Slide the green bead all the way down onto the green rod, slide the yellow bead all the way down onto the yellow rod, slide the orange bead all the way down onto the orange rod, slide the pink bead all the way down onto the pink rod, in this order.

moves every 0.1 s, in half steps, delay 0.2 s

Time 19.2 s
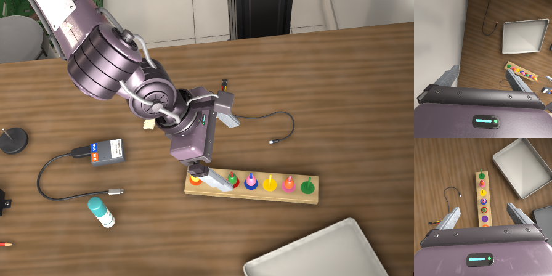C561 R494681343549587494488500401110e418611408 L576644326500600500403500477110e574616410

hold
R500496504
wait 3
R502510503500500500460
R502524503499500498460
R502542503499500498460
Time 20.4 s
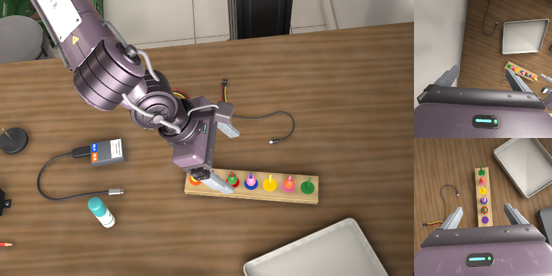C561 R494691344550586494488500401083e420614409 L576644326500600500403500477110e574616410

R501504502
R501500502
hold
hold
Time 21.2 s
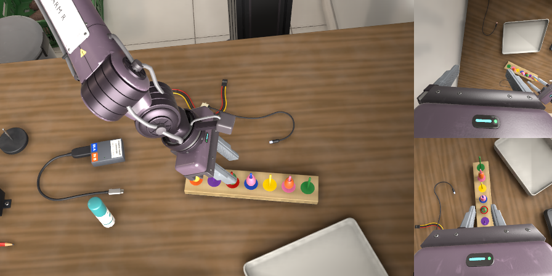C561 R494697344549587494488500401036e422616409 L576644326500600500403500477110e574616410

R501540502
R501526502
R501512502
hold
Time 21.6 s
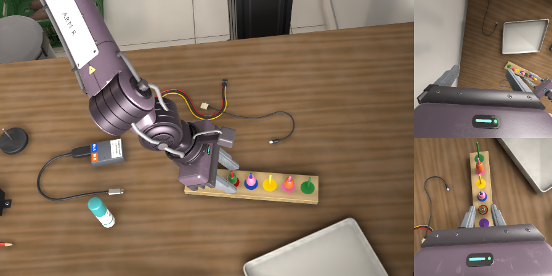C561 R494706343550587494488500401036e425619408 L576644326500600500403500477110e574616410

hold
R499498503500500500464
hold
hold
hold
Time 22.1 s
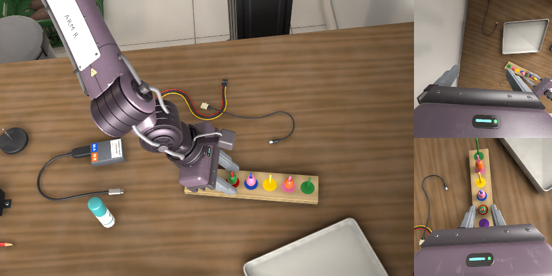C561 R494707343550587494488500401036e425619408 L576644326500600500403500477110e574616410

hold
hold
hold
hold
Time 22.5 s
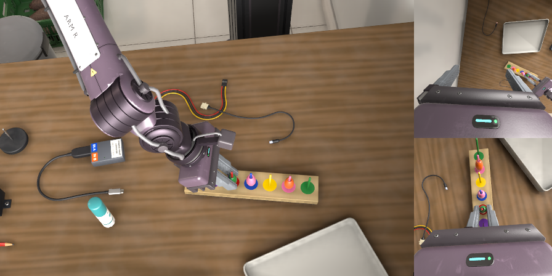C561 R494707343550587494488500401017e425619408 L576644326500600500403500477110e574616410

R501476502
R501454502
R501438502
R505432501
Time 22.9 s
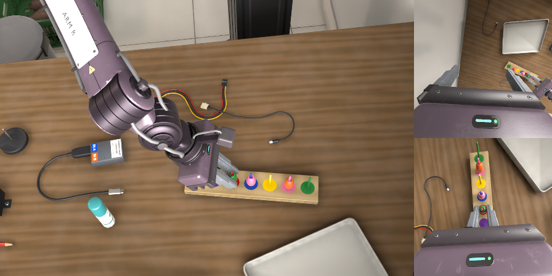C561 R494702343549587494488500401017e423618409 L576644326500600500403500477110e574616410

R517448501
R534470498
R556488496
R573496493
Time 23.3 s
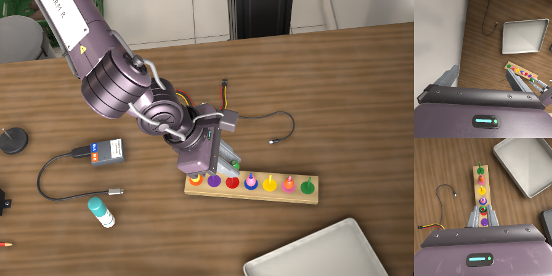C561 R497691343550587494488500401017e422616407 L576644326500600500403500477110e574616410

R581498491
R581498491
R580498494
R576500494
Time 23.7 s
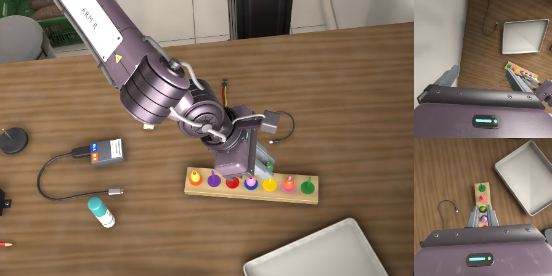C561 R512691341550587494488501401017e430619403 L576644326500600500403500477110e574616410

R560506494
R542510496
R522510501
R505504501
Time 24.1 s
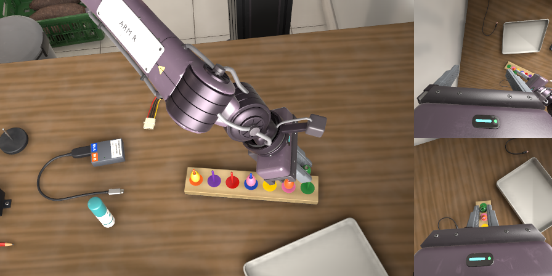C561 R528693339549587494488501401017e443623397 L576644326500600500403500477110e573616410

R499500503
hold
hold
R501504502
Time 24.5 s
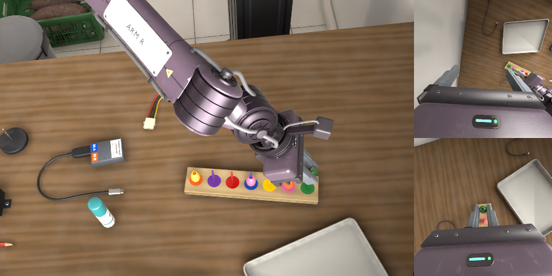C561 R528694339550587494488500401017e443623397 L576644326500600500403500477110e573616410

R499510503
R500514504
R502520503
R502526503
R501532502
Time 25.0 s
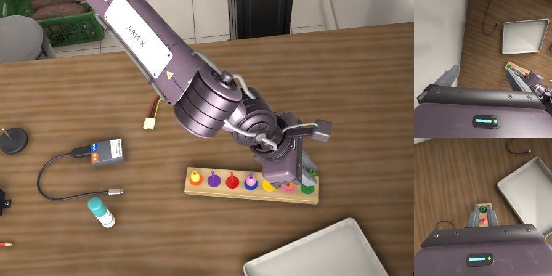C561 R528696339550587494488500401017e444624397 L576644326500600500403500477110e573616410

R501534502
R499532503
R499524503
R502514503
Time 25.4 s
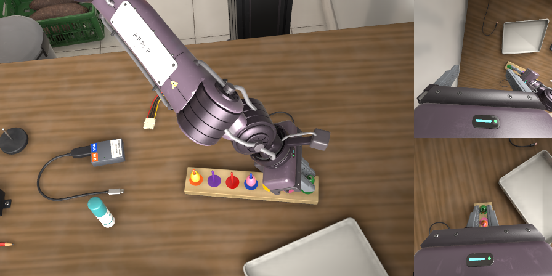C561 R528703339550587494488501401017e446625398 L576644326500600500403500477110e573616410

R502506503
hold
hold
R498500501500500500519
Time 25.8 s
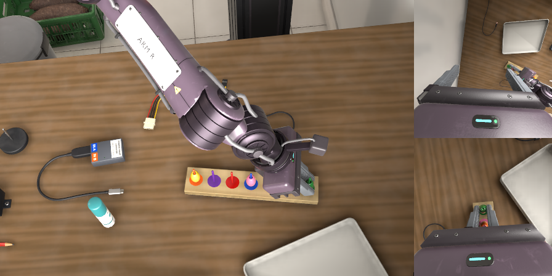C561 R529707339550587494488500401017e447626398 L576644326500600500403500477110e573616410

hold
hold
hold
R501498502
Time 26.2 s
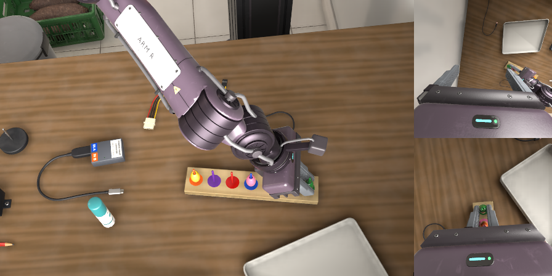C561 R528707339550586494488500401020e447626398 L576644326500600500403500477110e573616410

hold
hold
hold
hold
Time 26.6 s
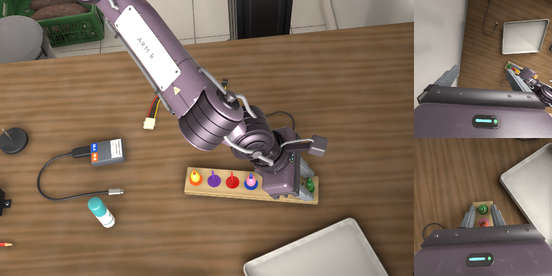C561 R528707339550586494488500401036e447626398 L576644326500600500403500477110e573616410

R501480502
R501460502
R501444502
R498438504
R483452506
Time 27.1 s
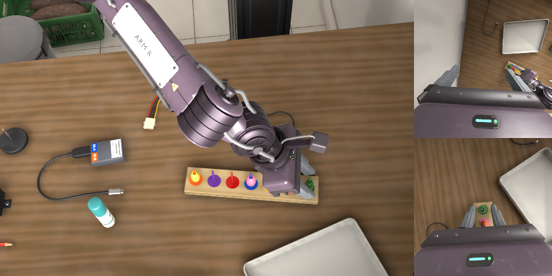C561 R528701339550587494488500401036e445625398 L576644326500600500403500477110e573616410

R463472508
R436488511
R415494514
R406498515
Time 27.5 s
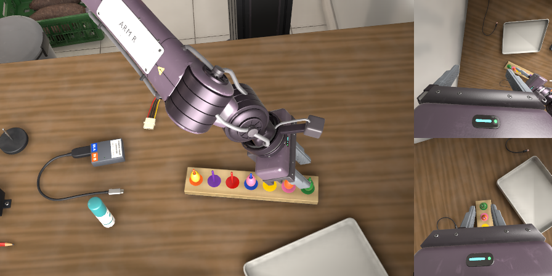C561 R524693339550587494488500401036e440623399 L576644326500600500403500477110e573616410

R406498515
R406498515
R406498515
R406498515
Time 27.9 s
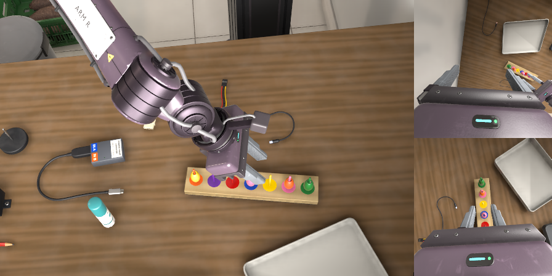C561 R501692342550586494488500401036e423616407 L576644326500600500403500477110e573616410

R411498514
R430506512
R454512509
R477510505
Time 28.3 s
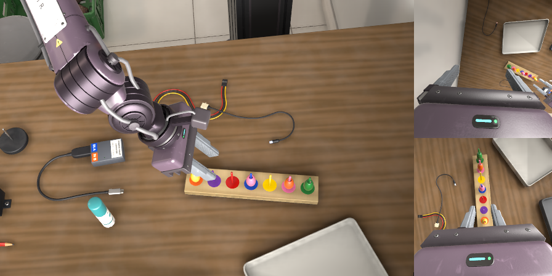C561 R481692345550587494488500401036e414610413 L576644326500600500403500477110e574616410

R495504503
R502500503
R502500503
hold
